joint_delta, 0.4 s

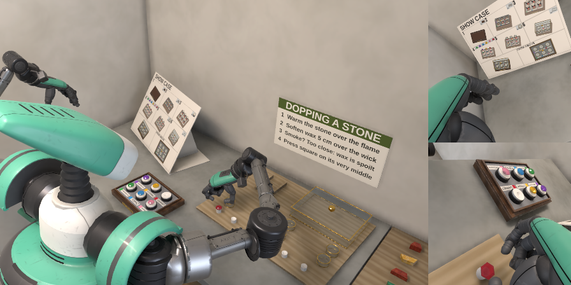R joints 88 32 -83 73 118 -78 -75, 525 -66 52, -1 1 -100, -37 93 2, 19, tips 17 23 107, 17 71 108, 7 43 74, -10 40 66, -21 39 60. L joints -50 75 107 115 96 -100 11, 331 463 325, 0 0 -100, -100 0 0, 96, tips 15 12 123, 21 -106 124, 4 -106 125, -13 -107 122, -28 -104 102. Torso joints 229. Base. Camera -309 -637 932, 69 49 -53, 59 -81 1

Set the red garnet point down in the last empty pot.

R479495498492486514480493t500505500i500494500m500500500r500500500l500500500 B500500500
